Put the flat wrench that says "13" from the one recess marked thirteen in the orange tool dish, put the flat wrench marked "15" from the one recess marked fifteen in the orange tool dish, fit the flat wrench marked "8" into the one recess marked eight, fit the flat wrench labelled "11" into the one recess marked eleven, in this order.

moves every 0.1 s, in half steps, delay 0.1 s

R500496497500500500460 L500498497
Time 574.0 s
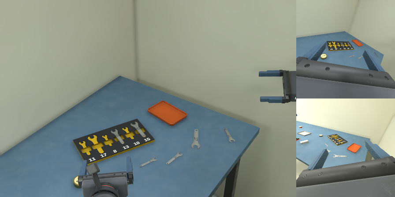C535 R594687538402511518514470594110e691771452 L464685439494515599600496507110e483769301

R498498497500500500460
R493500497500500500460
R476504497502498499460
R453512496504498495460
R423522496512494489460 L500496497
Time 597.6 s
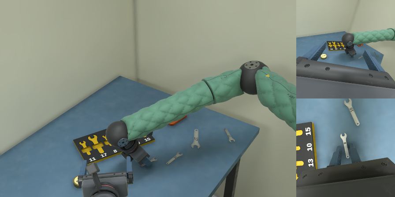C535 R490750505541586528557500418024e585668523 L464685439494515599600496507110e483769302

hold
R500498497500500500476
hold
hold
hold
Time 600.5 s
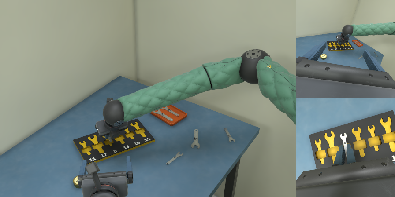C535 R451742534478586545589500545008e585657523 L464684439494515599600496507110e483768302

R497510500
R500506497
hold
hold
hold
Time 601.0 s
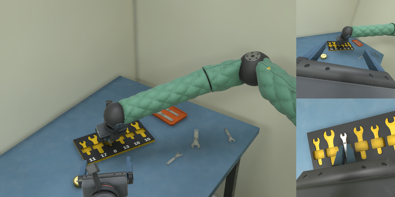C535 R451745534476586544588499548008e585659523 L464685439494515599600496507110e483769302

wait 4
R500498497
R502498499498500501500
R502498499
R502498499
R500500497
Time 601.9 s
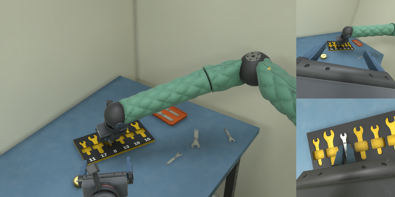C535 R451745534476587544588500548008e585660523 L464685439494515599600496507110e483769302

R500502497
R500502497
R500500497
R500500497
R500500497
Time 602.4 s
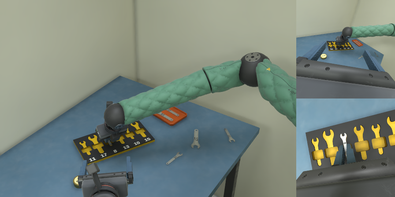C535 R451746534476587544588500548008e585660523 L464685439494515599600496507110e483769302

R502502496
hold
hold
R502500499
hold
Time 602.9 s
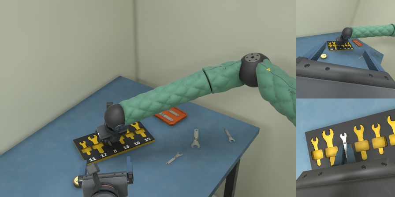C535 R451747534476587544588500548008e585661523 L464685439494515599600496507110e483769302

hold
R502498499500500500510
R502498499500500500505
hold
hold
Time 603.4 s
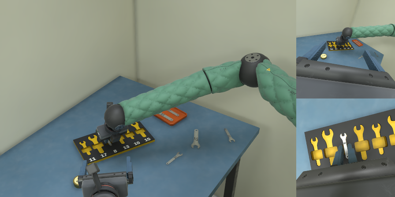C535 R451747534476587544588500548013e585661523 L464685439494515599600496507110e483769302

hold
hold
R500494497
R500492497
R500492497
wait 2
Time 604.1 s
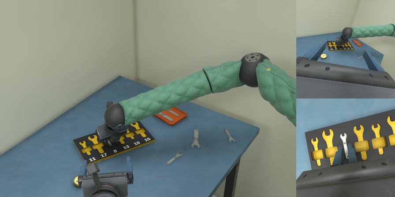C535 R451747534476587544588500548013e585661523 L464685439494515599600496507110e483769302

R500494497
R500490497 L500492497
R500482497e487498495 L500482497e500486500
R500470497e487484495 L502470496e502472499
R500458497e485470493 L502460496e502460499
R502452496e487466495 L502454496e500458503
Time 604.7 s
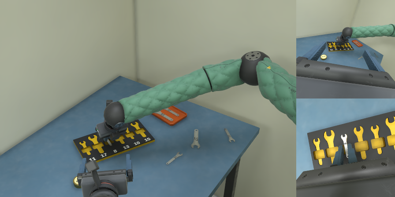C535 R451744534476587544588500548013e585658523 L464682439494515599600496507110e483766302

R500444497e487464495 L500444497e495452506
R502442499e487462495 L500442497e493450507
R502446499e487462495 L500446497e496452505
R500452497e487466495 L500454497e500456503
R500452497e484466494 L500452497e500454503
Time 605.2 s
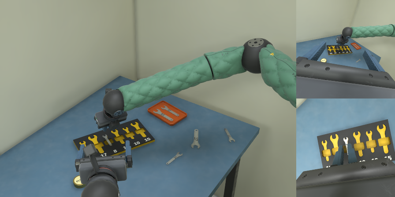C535 R451731534476587544588500548013e586646524 L464669439494515599600496507110e482754302

R500454497e484464494 L500454497e500456500
R502454496e484466494 L502456496e500458500
R500454497e484468494 L502456496e500458500
R500452497e484466494 L500454497e500456503
R500452497e484466494 L500452497e500454503
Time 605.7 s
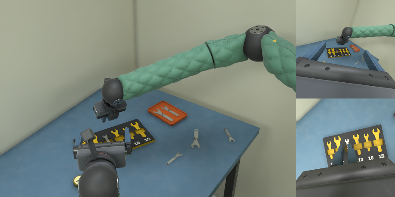C535 R451720534476587544588500548013e586635523 L464658439494515599600496507110e483743302

R500450497e484464494 L500450497e500454503
R502452496e484464494 L502452496e498454501
R502452496e484464494 L502454496e498456501
R500452497e484466494 L500454497e500456503
R502454499e484468494 L500456497e501456502
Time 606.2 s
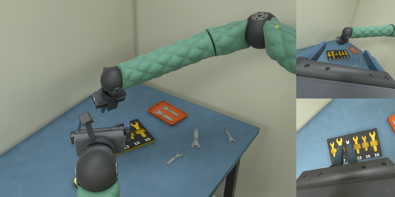C535 R451709534476587544588500548013e586623524 L464647439494515599600496507110e483731302

R500452497e484466494 L500454497e500454503
R502452496e484464494 L502452496e498454501
R502454496e484466494 L502452496e500456503
R500456497e483466493 L500456497e501456502
R500462497e481470494 L500464497e505460497
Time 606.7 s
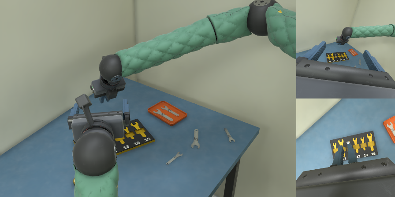C535 R451697534476587544588500548013e586612524 L464635439494515599600496507110e483720302

R500472497e481480494 L500474497e505468497
R500484497e484494494 L502484496
hold
hold
L500496497
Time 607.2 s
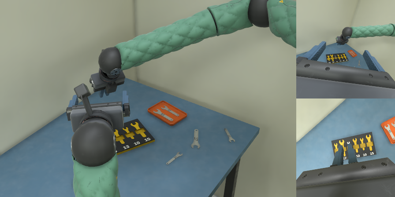C535 R451692534476587543588500548013e585606523 L464630439494515599600496507110e484714301

R502494496
R502494496501500502514
R505496497
R509498499500502500500
R523506501500506500500
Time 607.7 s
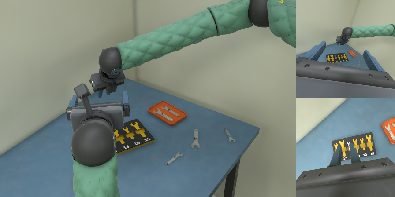C535 R451692534475586544588501548027e586606524 L464630439494515599600496507110e484714301

R542512504500514500500
R570522509500526500500
R588526513500538500500
R601532514500550500500e525516507
R604532515502556499500 Le497498502
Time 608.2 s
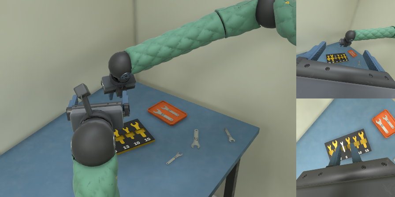C535 R464697536483587547595501532027e593608526 L464630439494515599600496507110e484714301

R603530513500562497500
R597534509499562498500e514528502
R591524511500564500500e511518502 Le497496507
R593526510502564499500e508522501
R593528507499564498500e511530502
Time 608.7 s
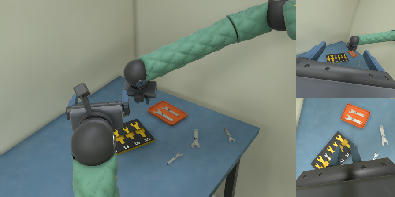C535 R489705540509587549598501479027e602612528 L464629440494515599600496507110e484713301

R588522506499564498500
R588522506499566498500
R584522504500566500500
R584524504500566500500
R580524502500566500500e523522501
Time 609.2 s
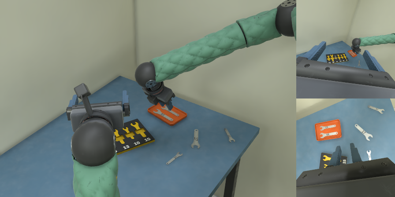C535 R512713543535587535570501429027e611618530 L464630440494515599600496507110e483714301

R580524502499566498500e520520500
R574522501499566498500
R576524500499566498500
R572522501500566500500
R570522502500566500500
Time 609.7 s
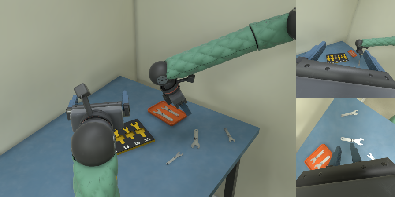C535 R532720544549587509518500402027e622622530 L464630439494515599600496507110e484714301

R566520500500566500500e534512500
R568522498500566500500e539512499
R564520501500566500500
R563524499500566500500
R559524500500566500500
